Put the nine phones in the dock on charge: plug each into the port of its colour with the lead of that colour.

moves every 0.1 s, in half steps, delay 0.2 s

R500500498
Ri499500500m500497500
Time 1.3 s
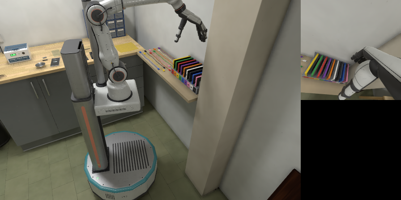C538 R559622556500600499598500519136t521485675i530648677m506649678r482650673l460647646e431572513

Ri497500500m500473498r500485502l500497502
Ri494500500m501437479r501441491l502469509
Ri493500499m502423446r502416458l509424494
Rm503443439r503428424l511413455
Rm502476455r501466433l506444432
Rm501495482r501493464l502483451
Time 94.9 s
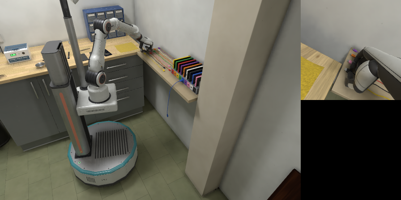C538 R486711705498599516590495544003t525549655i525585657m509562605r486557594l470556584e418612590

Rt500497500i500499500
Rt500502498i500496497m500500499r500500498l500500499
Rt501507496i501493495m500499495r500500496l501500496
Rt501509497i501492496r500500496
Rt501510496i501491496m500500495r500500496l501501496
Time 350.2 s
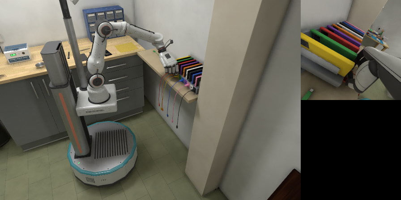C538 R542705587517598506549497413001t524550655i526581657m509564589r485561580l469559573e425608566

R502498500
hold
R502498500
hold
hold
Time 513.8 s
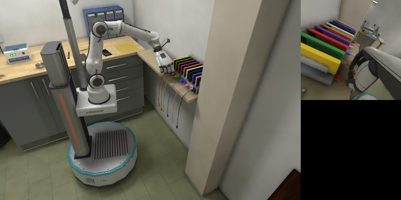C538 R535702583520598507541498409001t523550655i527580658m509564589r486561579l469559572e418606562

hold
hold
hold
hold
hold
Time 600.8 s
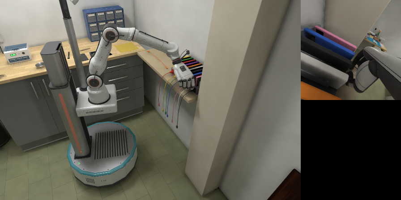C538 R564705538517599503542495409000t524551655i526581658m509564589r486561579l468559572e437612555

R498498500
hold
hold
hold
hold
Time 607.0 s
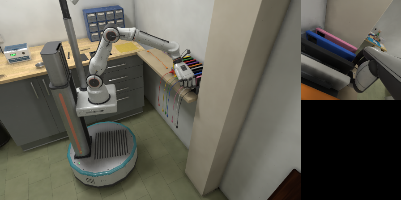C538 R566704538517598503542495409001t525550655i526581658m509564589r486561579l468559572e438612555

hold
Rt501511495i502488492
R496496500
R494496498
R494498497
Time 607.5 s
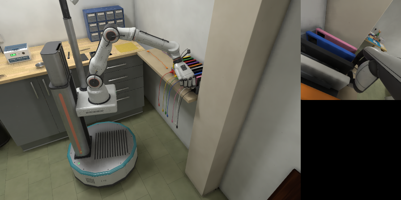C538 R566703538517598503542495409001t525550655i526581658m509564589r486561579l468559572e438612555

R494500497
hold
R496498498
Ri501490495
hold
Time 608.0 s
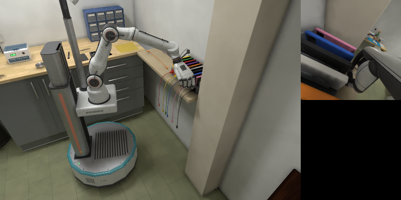C538 R565703538517598503542495409001t525549656i526580656m509564589r486561579l468559572e437612555

hold
hold
hold
R498498500
hold
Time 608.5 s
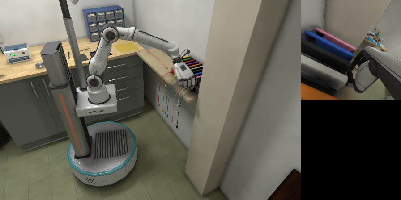C538 R565703538517598503542495409001t525549656i526580657m509564589r486561579l468559572e437612555

hold
hold
R496500498
hold
R496498498
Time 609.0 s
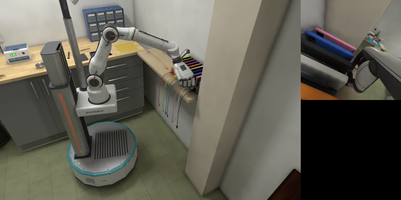C538 R565703538517598503542495409001t525549656i526580657m509564589r486561579l468559572e437612555

R496498498t501513493
hold
hold
hold
hold
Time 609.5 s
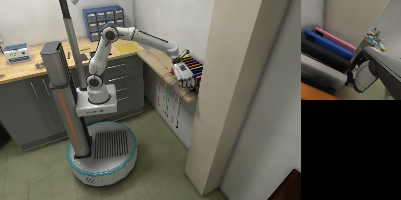C538 R564704538517598503542495409001t525549656i526580657m509564589r486561579l468559572e437612555

R496498498
hold
R496500498
hold
hold
hold
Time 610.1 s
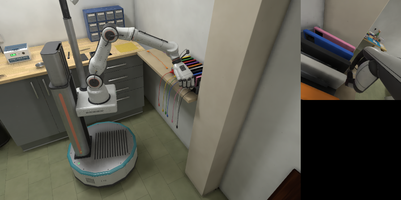C538 R564704538517598503542495409001t525549656i526580657m509564589r486561579l468559572e437612555

hold
R496498498
hold
R496500498
hold
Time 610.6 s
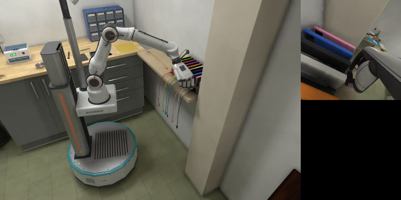C538 R564704538517598503542495409001t525549656i526580657m509564589r486561579l468559572e436612555

Rt501514493i502490496
hold
hold
hold
hold
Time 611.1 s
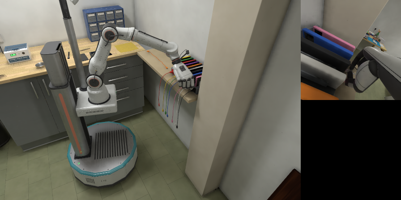C538 R563704537517598503542495409001t525550656i526581658m509564589r486561579l468559572e436612555

hold
hold
hold
hold
hold
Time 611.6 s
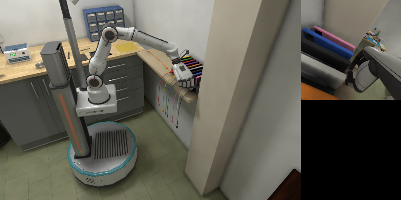C538 R563704537517598503542495409000t525551655i526582659m509564589r486561579l468559572e436612555

hold
hold
hold
R496498498
hold
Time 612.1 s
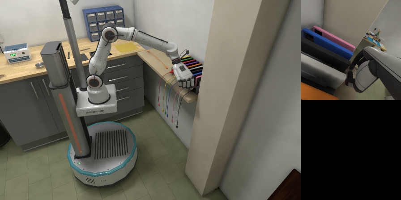C538 R563704537517598503542495409000t525551655i526582659m509564589r486561579l468559572e436612555

R496498498t501511494i502488493
R496498498
hold
hold
hold
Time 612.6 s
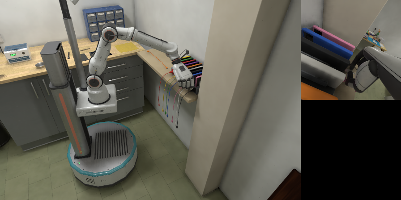C538 R563704537517598503542495409001t525551655i526582658m509564589r486561579l468559572e436611555

hold
hold
Rt500510495i502489494
R496498498i502490494
Rt500509495
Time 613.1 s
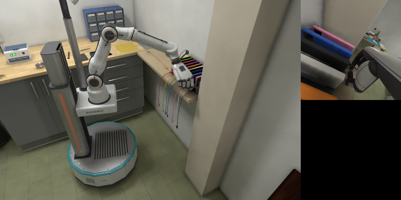C538 R563704537517598503542495409001t525551655i526582658m509564589r486561579l468559572e436611555

R496498498
Rt501508496i502491495
hold
R498498500i501492495
hold
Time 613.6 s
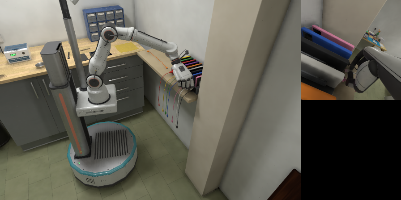C538 R562704537517598503542495409001t524550655i526581658m509564589r486561579l468559572e436611555

hold
Ri501492496
R496498498
hold
hold
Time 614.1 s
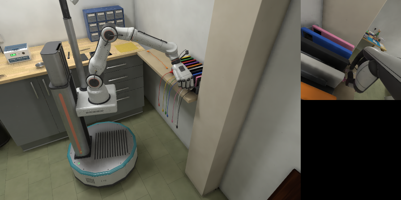C538 R562704537517598503542495409001t524550655i525581658m509564589r486561579l468559572e436611555

hold
hold
R496498498
hold
hold
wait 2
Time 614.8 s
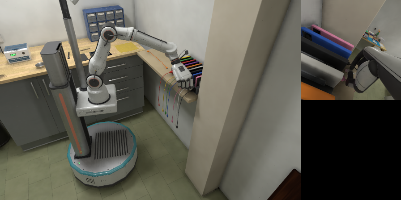C538 R562704537517598503542495409001t524550655i525581658m509564589r486561579l468559572e435611555

hold
R496498498
hold
hold
hold
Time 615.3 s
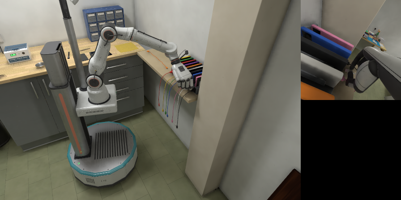C538 R562704537517598503542495409001t524550655i525581658m509564589r486561579l468559572e435611555

hold
R502498502504502498500
R506500503505502494500
R510500505505502492500
R510500505503502494500
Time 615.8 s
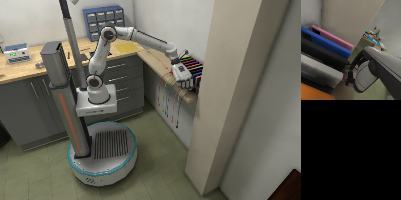C538 R562704537518598504541496409001t524550655i525581658m509564589r486561579l468559572e435611555

R508498503502502496500
R504498504
hold
hold
hold
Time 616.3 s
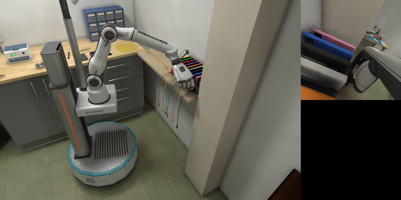C538 R565705539522597506540496408001t524550655i525581658m509564589r486561579l468559572e436611555

hold
hold
hold
hold
R500498498
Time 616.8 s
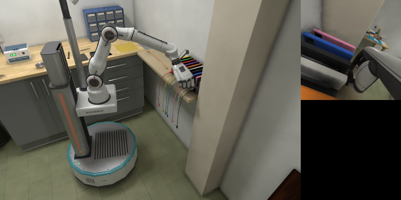C538 R565705539522597506540496408001t524550655i525581658m509564589r486561579l468559572e436611555

hold
R500498496
hold
hold
hold
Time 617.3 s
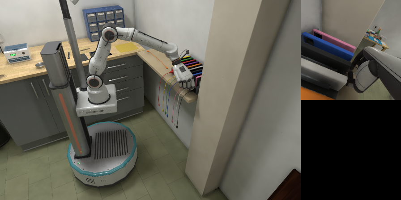C538 R565705538522597506540496408001t524550655i525581658m509564589r486561579l468559572e436611555

hold
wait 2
R498496500
R500496500
hold
R500500500
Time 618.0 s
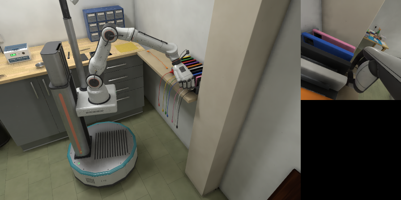C538 R565705538522597506540496408001t524550655i525581658m509564589r486561579l468559572e436611555

R500498500
R500498502
hold
hold
R500498500
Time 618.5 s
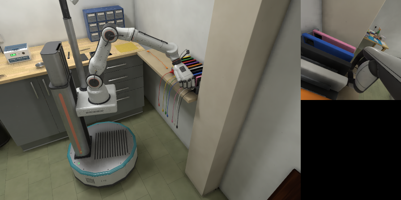C538 R566704538522597506540496408001t524550655i525581658m509564589r486561579l468559572e436612555

hold
hold
hold
hold
R498498500
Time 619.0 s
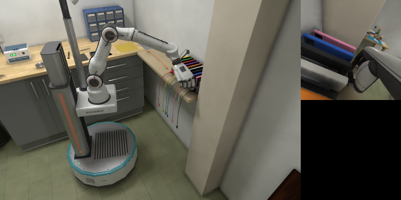C538 R566704538522597506540496408001t523550655i525581658m509564589r486561579l468559572e437612555

R498498498
R496500498500500502500t502507497
R496500498498500504500
R498500498497500506500
hold
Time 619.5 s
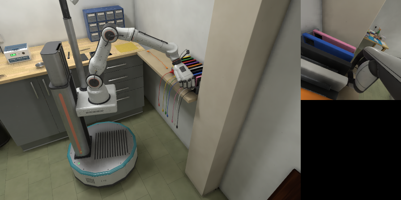C538 R566705538522597506540497408001t524550655i525581658m509564589r486561579l468559572e437612555

R500498500498500502500
R500498502
R500498502
hold
hold
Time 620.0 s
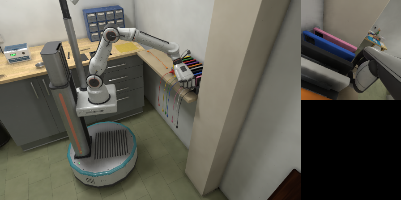C538 R566705538519598504540496408001t525550655i525581658m509564589r486561579l468559572e438612555

hold
R498498500
R496498500502500498500
R496498498
R496496498502500496500
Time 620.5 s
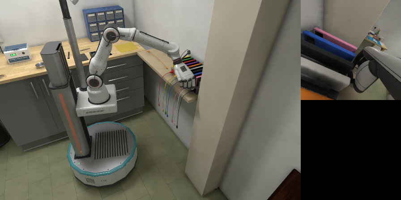C538 R566705538519598504540496408001t524550655i525581658m509564589r486561579l468559572e438612555

R496496498503500494500
hold
hold
R498500500
hold
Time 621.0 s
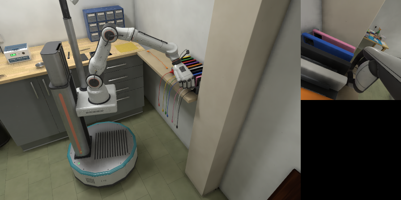C538 R565704538522597506540497408001t525550655i525581658m509564589r486561579l468559572e436611555

hold
hold
R498498500500498500500
R498498500500494500500
R498498500500492500500
R498496500500494498500
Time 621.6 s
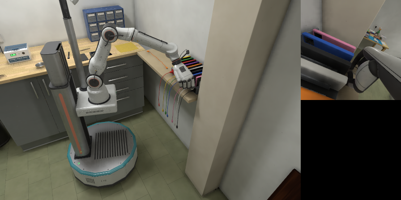C538 R565705538522597506540497409001t525550655i525581658m509564589r486561579l468559572e436611555

R498496500500496498500
hold
hold
hold
hold
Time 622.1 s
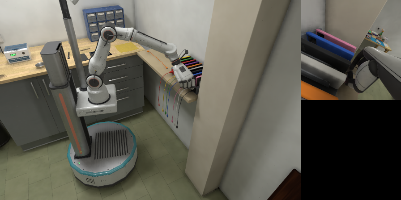C538 R565705539522597507545496411001t525550655i525581658m509564589r486561579l468559572e435611554

R500498500
hold
R500498500
hold
hold
hold
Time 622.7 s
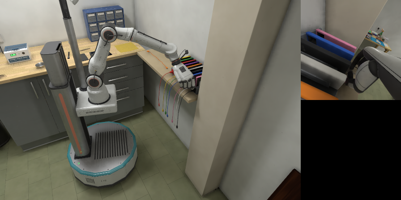C538 R566705539522597507545496411001t524550655i525581658m509564589r486561579l468559572e435611554

hold
hold
hold
R500498500
R500498498
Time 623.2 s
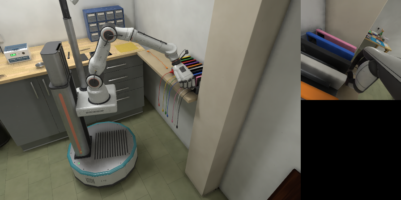C538 R566705539522597507545496411001t524550655i525581658m509564589r486561579l468559572e435611554

hold
R500498498
R500498498
hold
hold
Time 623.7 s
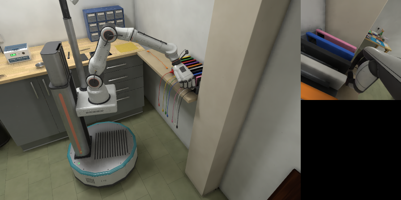C538 R566705538522597507545496411001t524550655i525581658m509564589r486561579l468559572e435611554

hold
hold
R498500500
hold
R498500500
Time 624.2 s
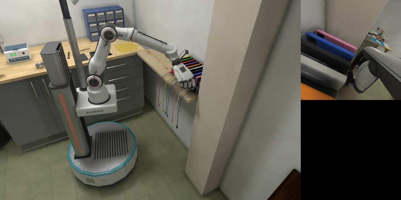C538 R566705538522597507545496411001t524550655i526581658m509564589r486561579l468559572e435611554

R498500500
hold
hold
R500500500
hold
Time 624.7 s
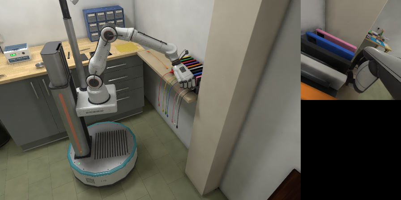C538 R566705538522597507545496411001t524550655i526581658m509564589r486561579l468559572e435611554

R498498502
hold
R498498502
R498498502
R498496504
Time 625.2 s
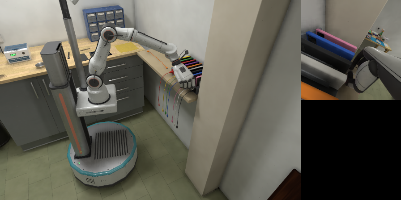C538 R566705539522597507545496411001t524550655i526581658m509564589r486561579l468559572e435611554

hold
hold
R498498500
hold
hold
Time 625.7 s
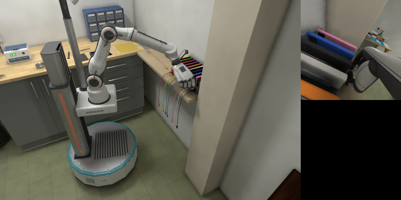C538 R566705539522597507545496411001t525550655i526581658m509564589r486561579l468559572e435611554

hold
hold
Ri502491495
hold
hold
